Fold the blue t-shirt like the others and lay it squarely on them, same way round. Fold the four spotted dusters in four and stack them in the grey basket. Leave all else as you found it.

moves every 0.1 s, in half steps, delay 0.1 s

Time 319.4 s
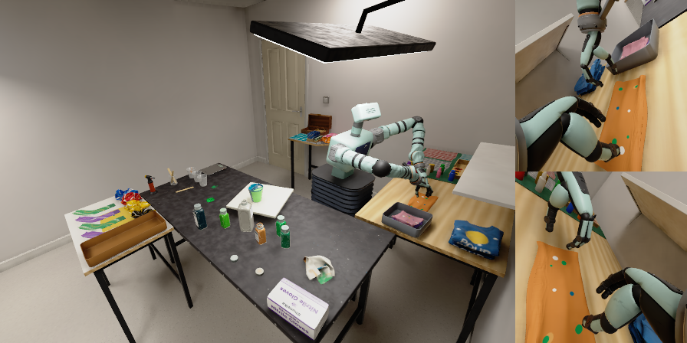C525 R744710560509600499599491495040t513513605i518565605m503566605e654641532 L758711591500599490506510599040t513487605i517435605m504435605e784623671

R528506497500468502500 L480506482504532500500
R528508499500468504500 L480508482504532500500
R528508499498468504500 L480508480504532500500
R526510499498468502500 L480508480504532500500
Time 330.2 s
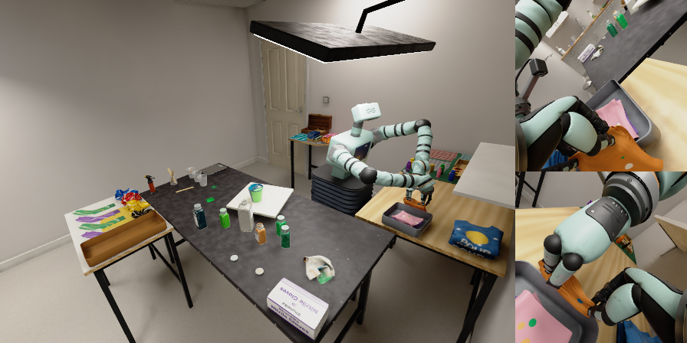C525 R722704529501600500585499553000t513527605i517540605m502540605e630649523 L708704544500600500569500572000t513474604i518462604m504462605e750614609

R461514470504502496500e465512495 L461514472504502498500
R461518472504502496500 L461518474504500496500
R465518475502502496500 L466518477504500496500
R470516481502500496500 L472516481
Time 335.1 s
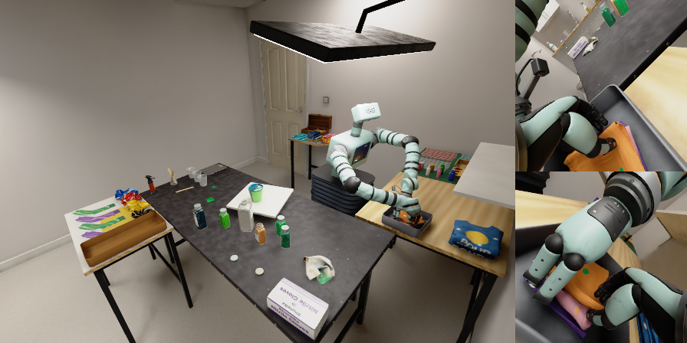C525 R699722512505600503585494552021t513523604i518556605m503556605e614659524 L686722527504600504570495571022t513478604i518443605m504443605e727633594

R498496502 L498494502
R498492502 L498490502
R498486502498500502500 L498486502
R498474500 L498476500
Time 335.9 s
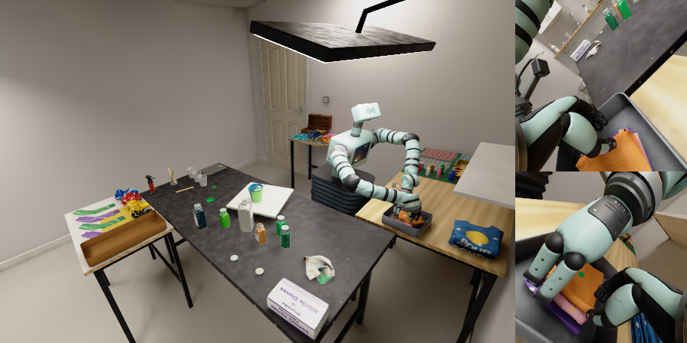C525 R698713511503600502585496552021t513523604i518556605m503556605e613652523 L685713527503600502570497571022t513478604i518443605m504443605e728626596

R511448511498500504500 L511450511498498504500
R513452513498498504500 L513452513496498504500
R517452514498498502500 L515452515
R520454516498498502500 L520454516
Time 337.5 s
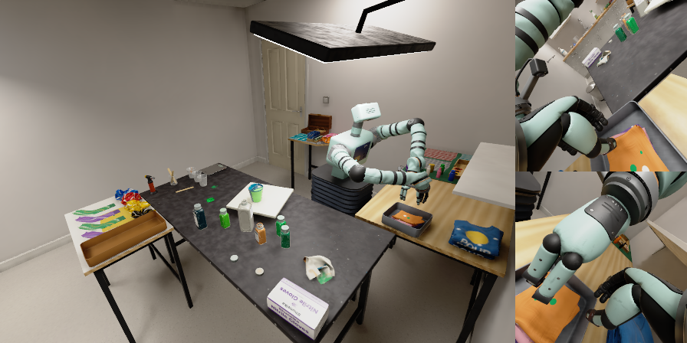C525 R707691518501600500585499553025t512520604i518558605m503558605e618641522 L694691534499600499567501574026t513480604i518442605m504442605e738607606

R496462502503516494500 L529462531494484503500
R494454503503520492500 L536454537492480505500
R492450501503522492500e472474503 L540450540493478507500
R490448501503524490500e472474503 L542450542492478505500
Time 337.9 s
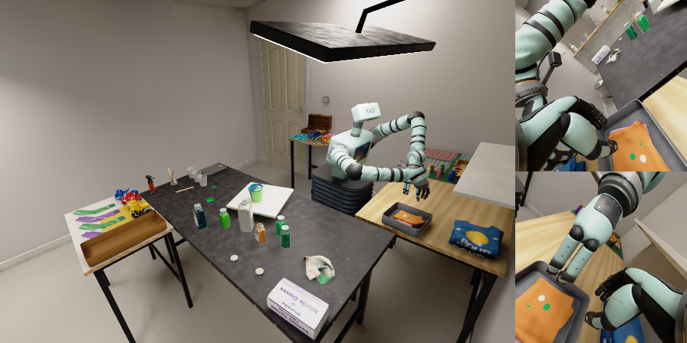C525 R706683518506600502591494542028t512519604i518560605m503560605e612636523 L700683540497600494557507582029t513481604i518440605m504440605e741595616

R490450503505524489500e468476505 L544450544492476505500
R490450503505524489500 L546450542491474507500
R490452503503526490500 L548452542490474505500
R492456505501528490500 L548458542490474503500e506464558
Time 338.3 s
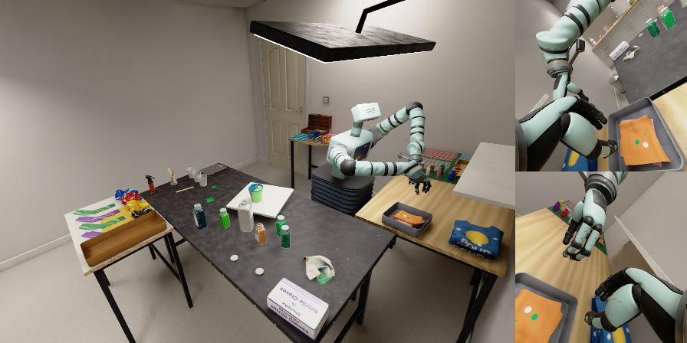C525 R704673518514599503596485524028t512519604i518560605m503560605e604630524 L711672548494599486540515590029t513482604i518440605m504440605e743584629

R491460507499530488500 L546460540488472501500e503468556
R491462507497530486500 L546462538488472499500e499472552
R489462509495532486500 L546462536488472497500e499474550
R489464509495532488500 L545462534488470497500e501480550
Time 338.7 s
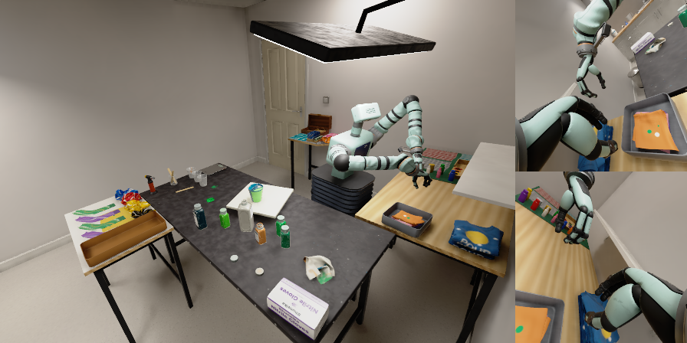C525 R702664518524597497597476501028t512519604i518560605m503560605e596624528 L721664556497597475520525595029t513482604i518440605m504440605e744577642

R489464509495532488500 L545464534488470497500e505484550
R489466509495532488500 L547466534488472497500e509490547
R489464511495532488500 L547466534488472497500e513494547
R487466511497532486500 L545468532488470497500e519502546
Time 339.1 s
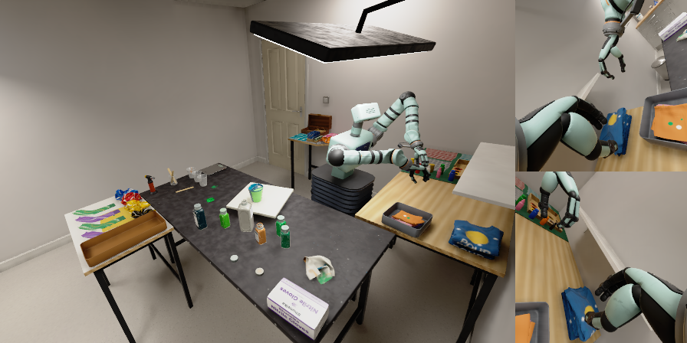C525 R700656520531594485591466476028t512519604i518560605m503560605e591619531 L733656563506594465497535594029t513482604i518440605m504440605e746575654

R487468511497532486500 L545470532488470497500e524508544
R487470509495532486500 L547470530488470497500e528514543
R487470511495532488500 L547470530488470497500e532518539
R487472511495532488500 L547472528488472497500e534524537
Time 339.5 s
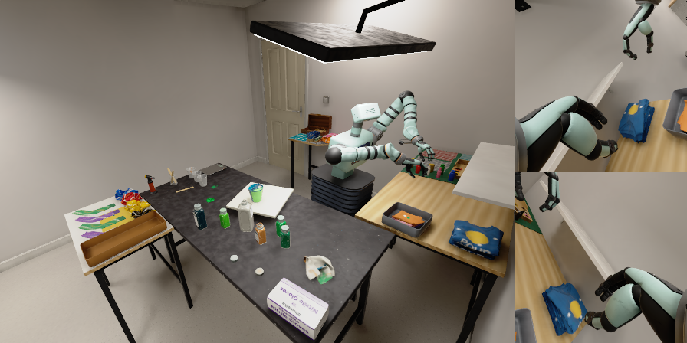C525 R697651521535590475581457459028t512519604i518560605m503560605e589618532 L743650569515590460479543588029t513482604i518440605m504440605e753578665

R487472511495532486500 L547474528486472497500e535528533
R485476513495532486500 L547478526486470497500e537532527
R485478513495532488500 L547476524488470497500e534532521
R485480512497530488500 L542480522490474497500e530528515
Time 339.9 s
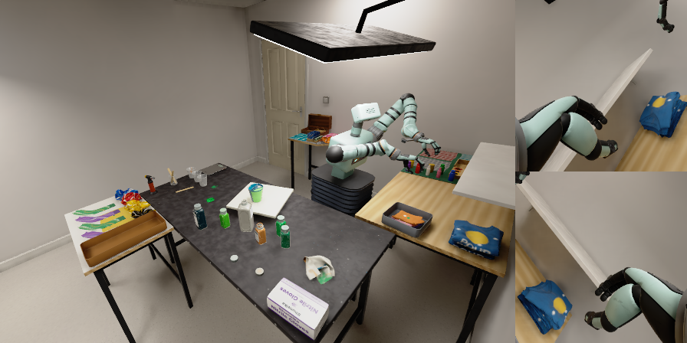C525 R694644523536585461562447442028t512519604i518560605m503560605e592616532 L755644575527585455459553575029t513482604i518440605m504440605e761584672

R487484509497526490500 L536484519490478497500e523524510
R491488507497518494500 L525490512492484497500e517518504
R494492505498510496500 L515494507496490498500e510512499
L506494503
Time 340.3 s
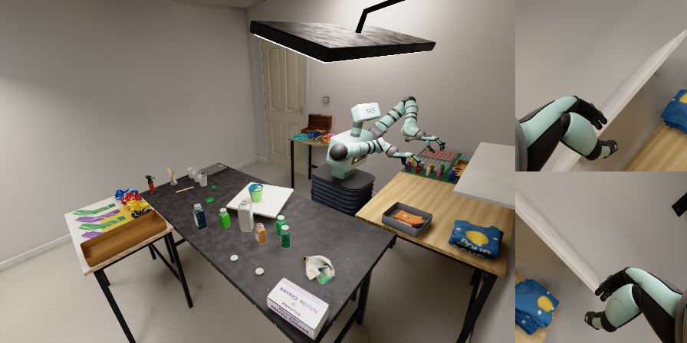C525 R692642524535582455550443435028t512519604i518560605m503560605e595614531 L761642577534582454452557566029t513482604i518440605m504440605e765589674

hold
hold
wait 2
R498498502
L498498500
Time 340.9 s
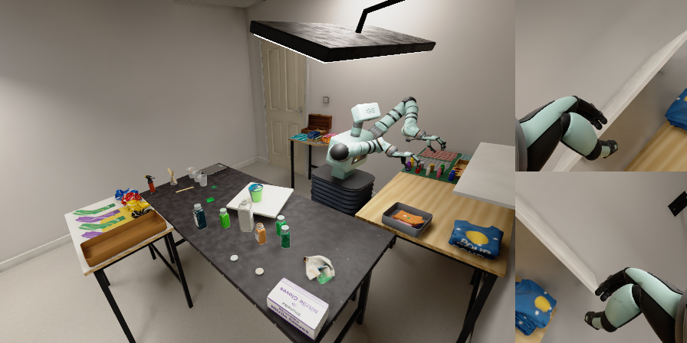C525 R692642524535582454549443435028t512519604i518560605m503560605e595614531 L762642577534582454451557566029t513482604i518440605m504440605e765589674

hold
hold
hold
R498498502 B498503502
B492511507
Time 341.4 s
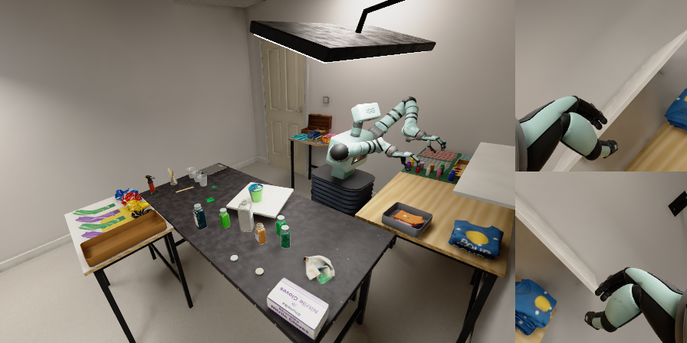C525 R692642524535582454549443435028t512519604i518560605m503560605e596614532 L762642577534582454451557566029t513482604i518440605m504440605e765588675

B483521515
B474531522
B467539527
B464544530
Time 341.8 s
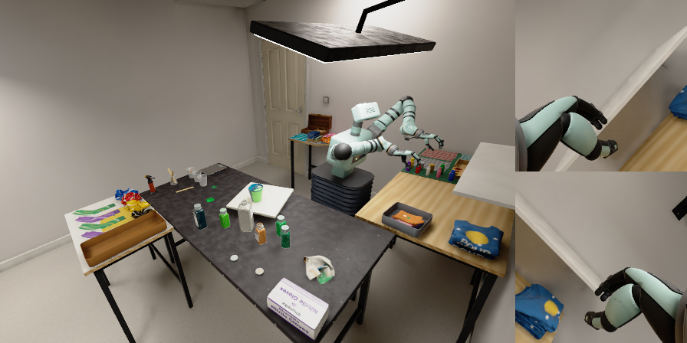C525 R701643539537582456553443437028t512519604i518560605m503560605e607613544 L768642595537582456448557563029t513482604i518440605m504440605e767589699

R501496506500502500500 B463545531
R497500494 L497498494500500500500 B465543530
B470537526
L495498492 B477528520
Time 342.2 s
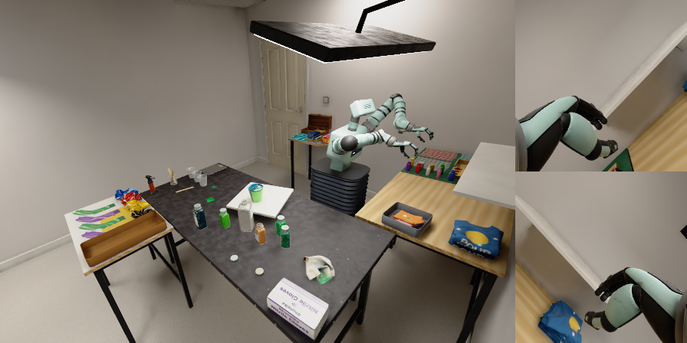C525 R717642570540582459558443442028t512519604i518560605m503560605e622614564 L779642633540582459442558558029t513482604i518440605m504440605e767588731

B485518513
B493508506
B499501504
B501499509
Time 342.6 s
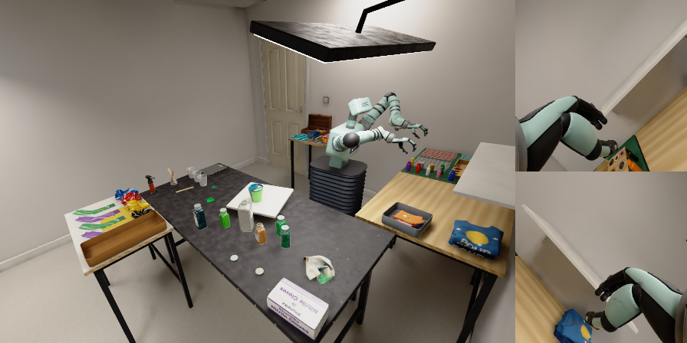C525 R722642580542582461560443444028t512519604i518560605m503560605e626614569 L781642645542582461440557556029t513482604i518440605m504440605e767588740

B501500516
B500500523
B500500529
B500500535
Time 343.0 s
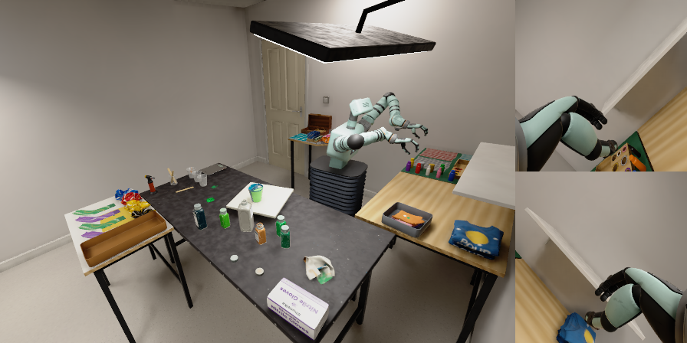C525 R728642583544582464563443447028t512519604i518560605m503560605e635614567 L784642651544582463437557552029t513482604i518440605m504440605e763588747

B500500541
B500500547
B500500553
B500500558
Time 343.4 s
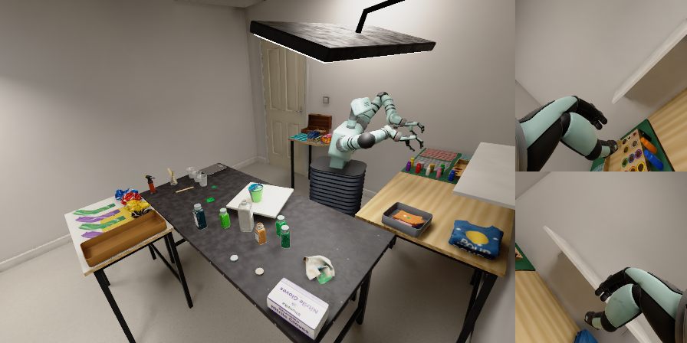C525 R742642593548582470569443456028t512519604i518560605m503560605e653614565 L789642668548582469431557543029t513482604i518440605m504440605e755588762

B500500562
B500500567
B500500571
B500500574
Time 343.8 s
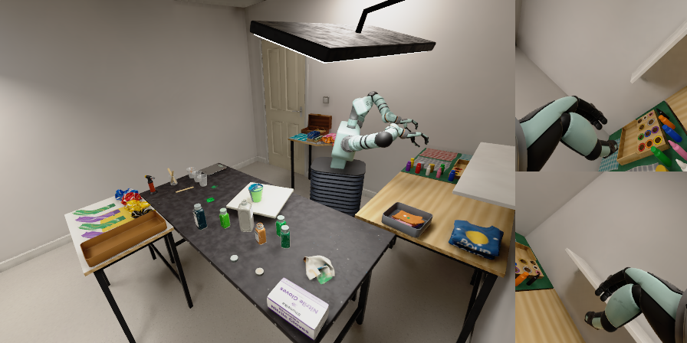C525 R761642612553582480577443471028t512519604i518560605m503560605e680614566 L792642694554582479423557529029t513482604i518440605m504440605e740588780

B500500576
B500500579
B500500581
B500500582
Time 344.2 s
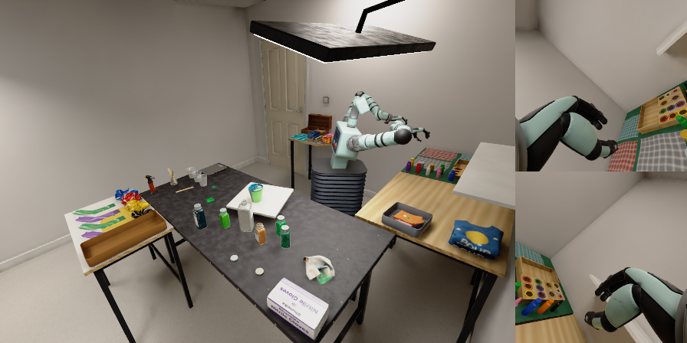C525 R778642638557582493581443490028t512519604i518560605m503560605e710614575 L788642725557582493419557510029t513482604i518440605m504440605e717588796

B500500582
B500500583
B500500583
B500500582
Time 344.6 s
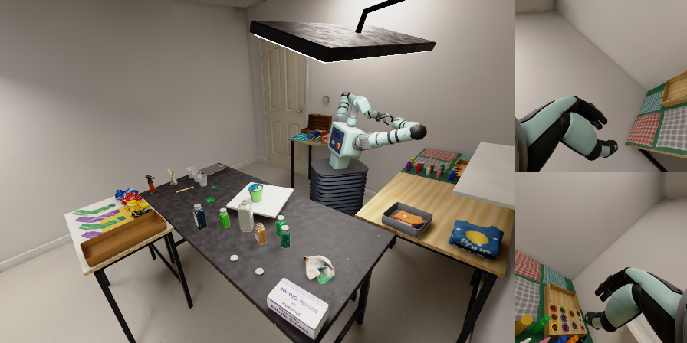C525 R790642674556582509581443513028t512519604i518560605m503560605e739614592 L774642760557582509419557486029t513482604i518440605m504440605e689588808

B500500580
B500500578
B500500576
B500500573
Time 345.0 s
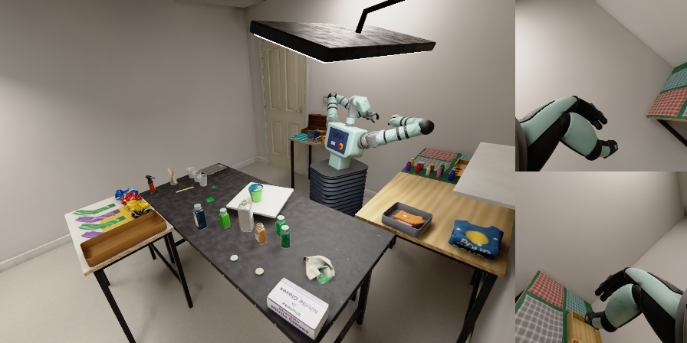C525 R791642702553582521576443530028t512519604i518560605m503560605e762614614 L758642783553582521424557469029t513482604i518440605m504440605e662588811

B500500569
B500500565
B500500560
B500500556
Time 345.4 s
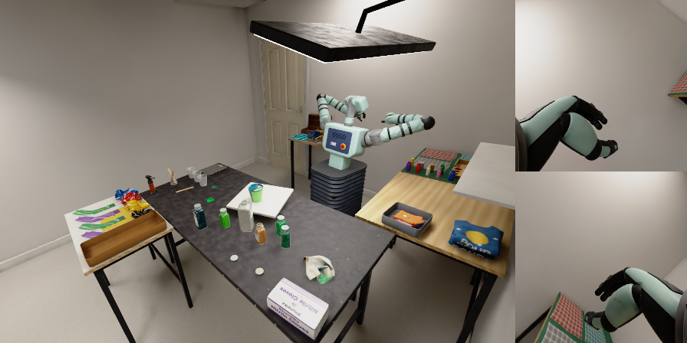C525 R786642732547582533567443547028t512519604i518560605m503560605e776614636 L735642804547582533433557453029t513482604i518440605m504440605e638588809

B500500551
B500500545
B500500539
B500500534
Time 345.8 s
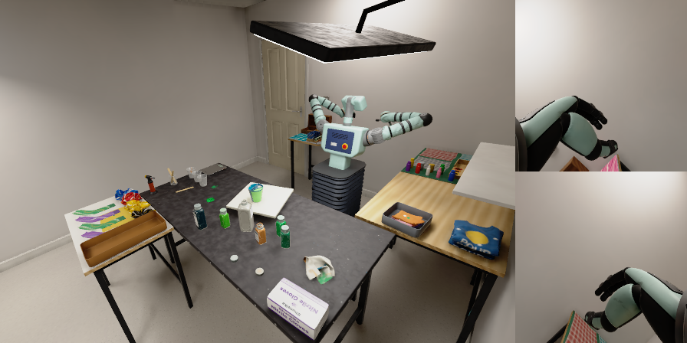C525 R780642748542582539561443555028t512519604i518560605m503560605e784614654 L721642812543582539440557444029t513482604i518440605m504440605e622588805

B500500528
B500500521
B500500514
B500500507
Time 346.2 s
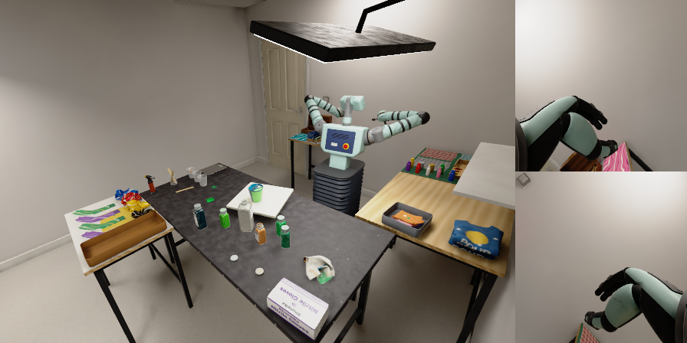C525 R776642758539582542556443560028t512519604i518560605m503560605e786614662 L711642817539582542445557440029t513482604i518440605m504440605e615588802

hold
hold
B500500500
B500500504
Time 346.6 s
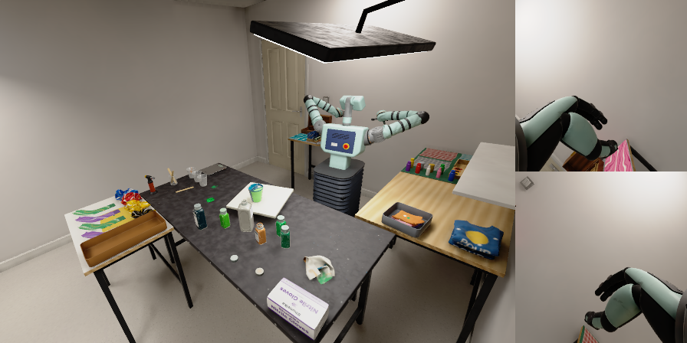C525 R775642758539582542556443560028t512519604i518560605m503560605e786614663 L710642817539582542445557439029t513482604i518440605m504440605e614588802

B500500511
B500500519
B500500527
B500500534
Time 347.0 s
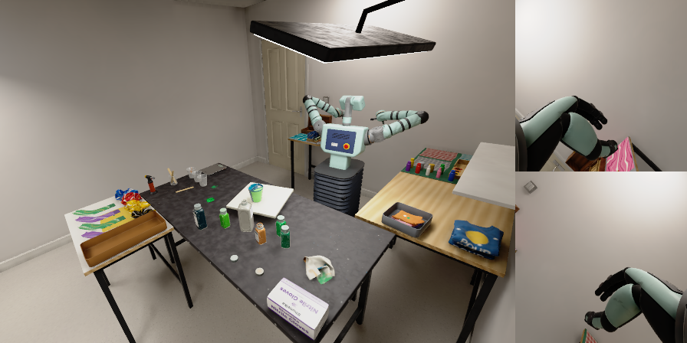C525 R773642763537582544553443563028t512519604i518560605m503560605e788614670 L705642819537582544447557437029t513482604i518440605m504440605e609588799

B500500541
B500500548
B500500554
B500500560
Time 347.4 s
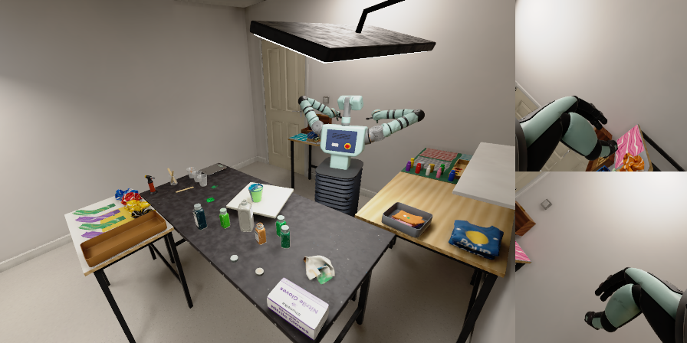C525 R763642778531582548544443569028t512519604i518560605m503560605e790614688 L688642824531582548456557431029t513482604i518440605m504440605e594588791

B500500565
B500500569
B500500573
B500500576
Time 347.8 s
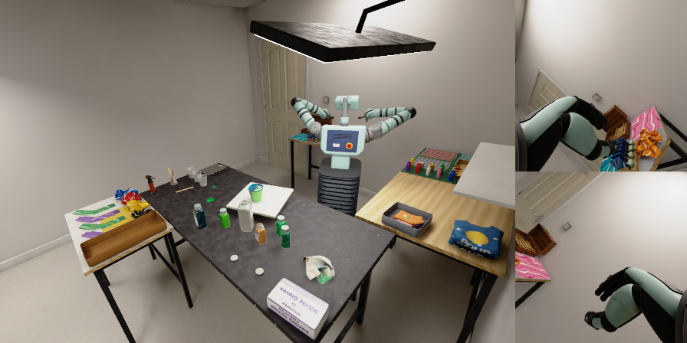C525 R741642799519582554527443578028t512519604i518560605m503560605e789614716 L658642827519582554474557422029t513482604i518440605m504440605e576588775

B500500579
B500500581
B500500582
B500500582
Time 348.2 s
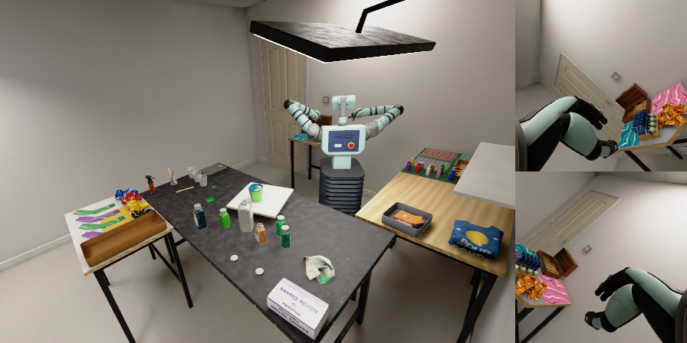C525 R716642814506582557509443582028t512519604i518560605m503560605e780614747 L629642824507582557491557419029t513482604i518440605m504440605e559588752

B500500581
B500500579
B500500578
B500500575
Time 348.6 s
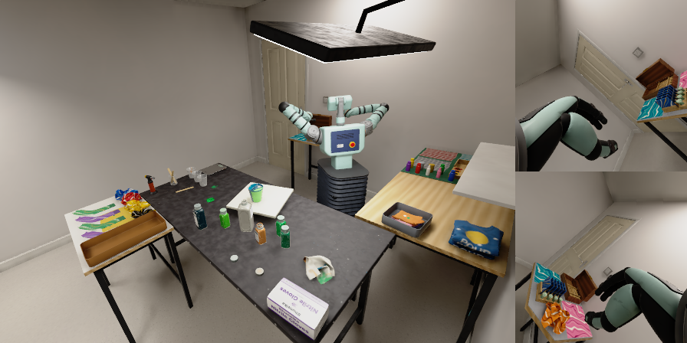C525 R685642824492582557489443581028t512519604i518560605m503560605e764614775 L599642812493582557511557419029t513482604i518440605m504440605e548588725

B500500571
B500500567
B500500562
B500500557
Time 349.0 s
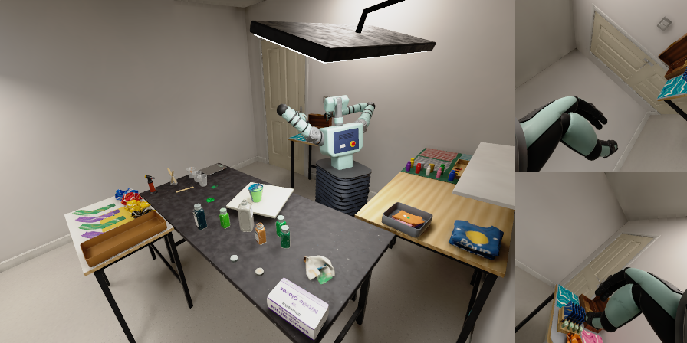C525 R657642827480582554472443577028t512519604i518560605m503560605e745614795 L575642796481582554528557423029t513482604i518440605m504440605e544588701

B500500551
B500500544
B500500537
B500500530
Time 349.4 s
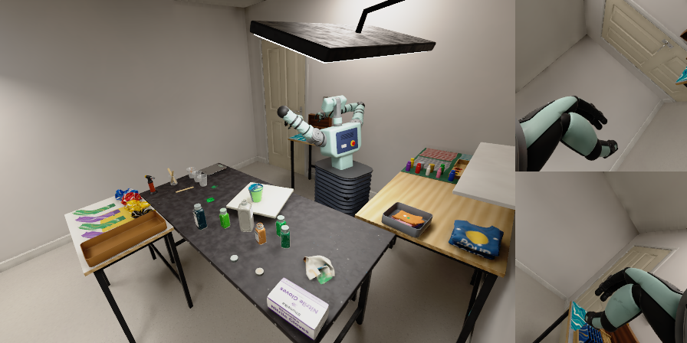C525 R637642825473582550461443572028t512519604i518560605m503560605e730614806 L561642782473582550540557428029t513482604i518440605m504440605e544588685

B500500523
B500500515
B500500507
hold
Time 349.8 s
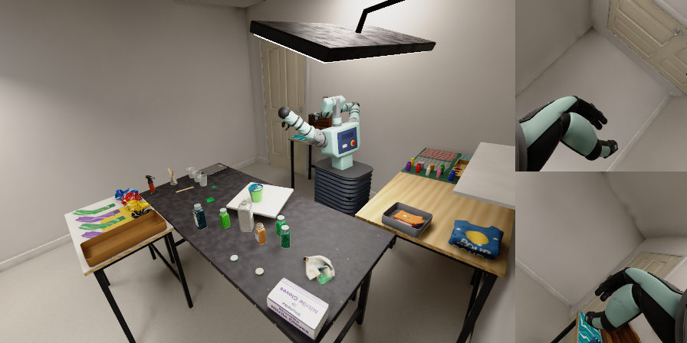C525 R629642823469582548456443569028t512519604i518560605m503560605e724614809 L555642776470582549544557431029t513482604i518440605m504440605e545588679

hold
hold
B500500503
B500500509
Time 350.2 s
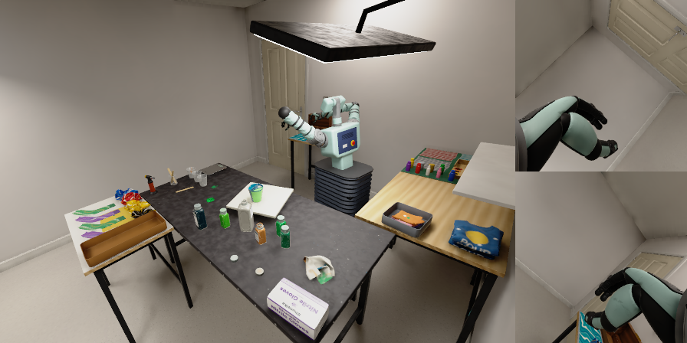C525 R629642823469582548456443569028t512519604i518560605m503560605e724614809 L556642776469582549544557431029t513482604i518440605m504440605e545588679

B500500518
B500500526
B500500534
B500500541
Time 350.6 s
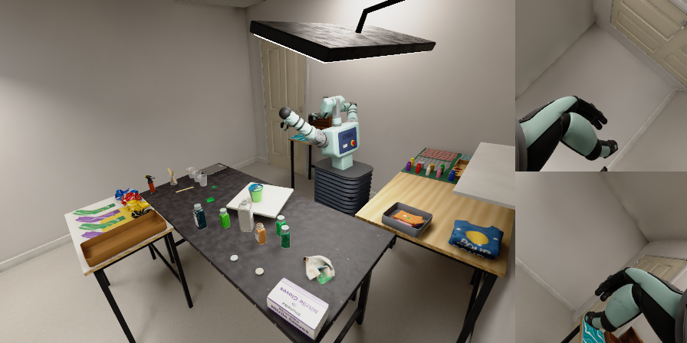C525 R621642821466582546452443566028t512519604i518560605m503560605e715614814 L551642769466582546548557434029t513482604i518440605m504440605e547588670

B500500549
B500500555
B500500561
B500500566
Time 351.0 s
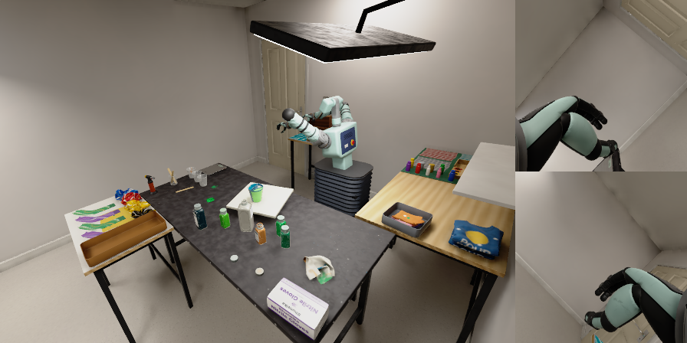C525 R602642814460582540442443558028t512519604i518560605m503560605e695614821 L541642751460582541558557442029t513482604i518440605m504440605e553588652

B500500571
B500500575
B500500578
B500500580
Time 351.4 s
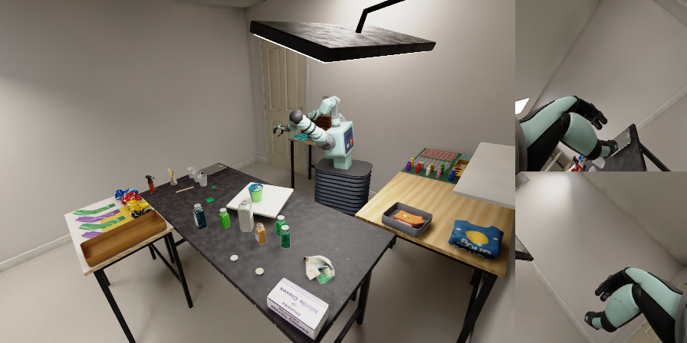C525 R577642798452582530431443544028t512519604i518560605m503560605e665614826 L531642723452582531569557457029t513482604i518440605m504440605e565588628

B500500580
B500500581
B500500580
B500500579
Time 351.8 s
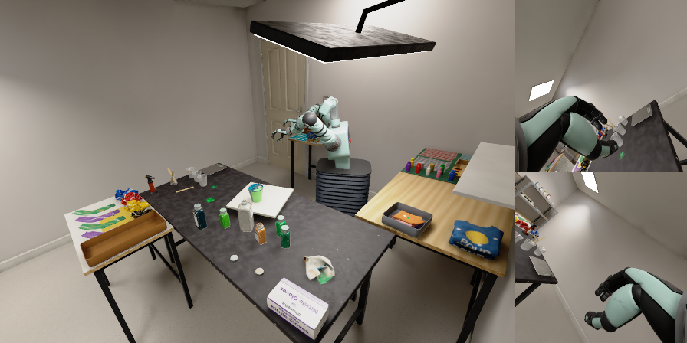C525 R555642774446582517422443525028t512519604i518560605m503560605e633614823 L528642690445582518578557475029t513482604i518440605m504440605e585588607

B500500576
B500500573
B500500570
B500500565
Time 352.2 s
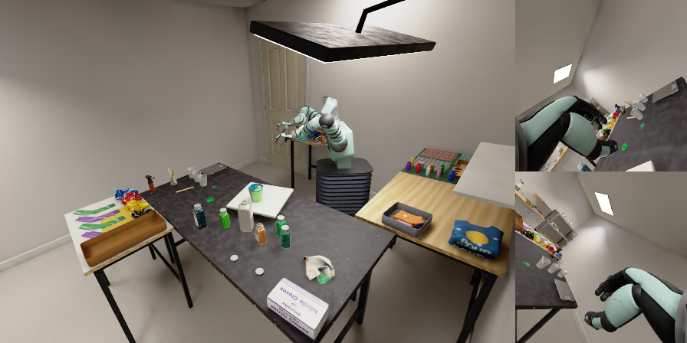C525 R538642745443582503418443504028t512519604i518560605m503560605e605614814 L534642657443582503582557496029t513482604i518440605m504440605e607588592

B500500559
B500500553
B500500546
B500500539
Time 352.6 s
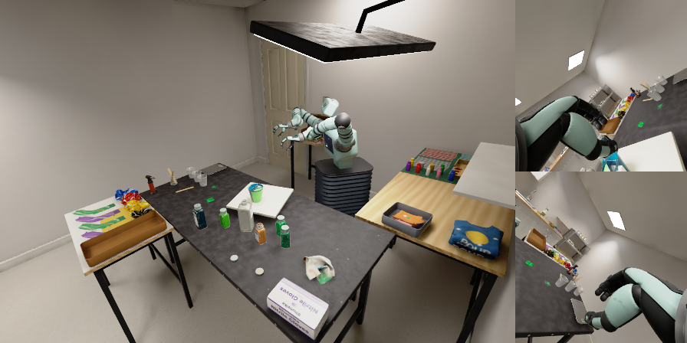C525 R532642726443582494418443492028t512519604i518560605m503560605e586614803 L541642638443582495581557508029t513482604i518440605m504440605e625588585

B500500531
B500500523
B500500515
B500500507
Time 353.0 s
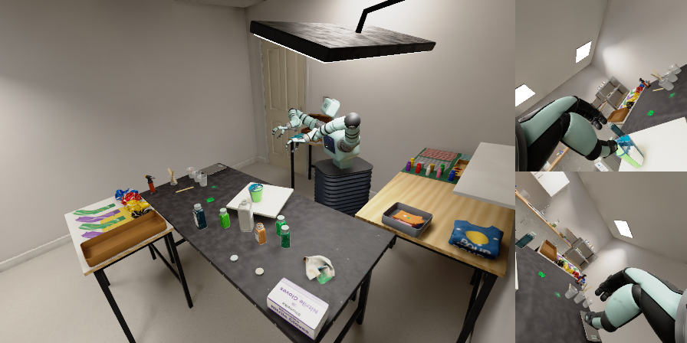C525 R530642714444582489419443484028t512519604i518560605m503560605e578614797 L547642628444582489580557516029t513482604i518440605m504440605e633588583

hold
hold
hold
B501499500
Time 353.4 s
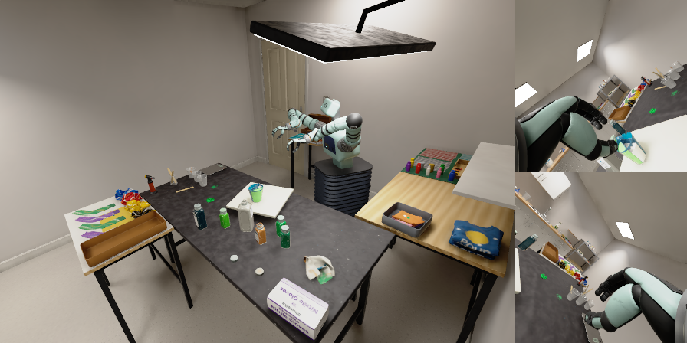C525 R530642713444582489419443484028t512519604i518560605m503560605e577614797 L547642627444582489580557516029t513482604i518440605m504440605e633588583

B502496501
B503492502
B504488502
B506485503
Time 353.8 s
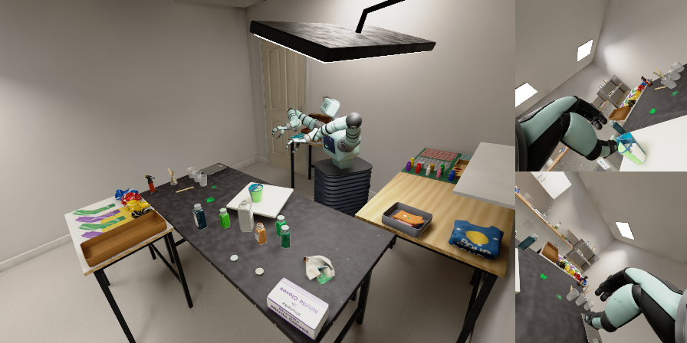C525 R528642715444582489420443484028t512519604i518560605m503560605e575614799 L546642629444582489580557517029t513482604i518440605m504440605e632588586

B507481503
B508478504
B510475505
B511472505
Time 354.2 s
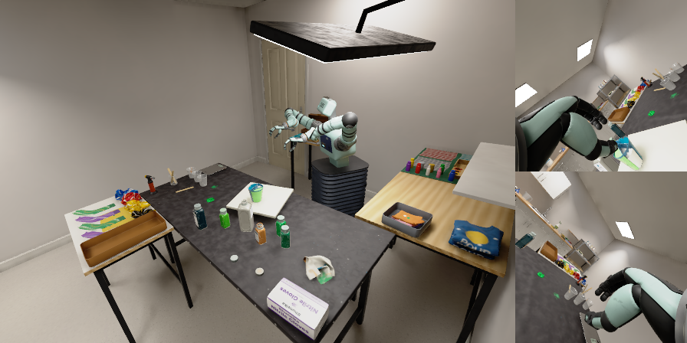C525 R523642721444582488420443483028t512519604i518560605m503560605e568614807 L542642636444582488580557517029t513482604i518440605m504440605e628588594

B512468505
B514465506
B515462507
B516459508
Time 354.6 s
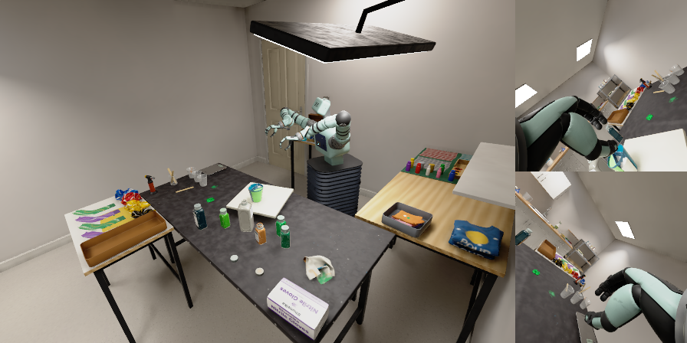C525 R514642732444582487420443482028t512519604i518560605m503560605e557614819 L535642647444582487580557519029t513482604i518440605m504440605e621588607

B517456508
B518453508
B519451509
B520449510
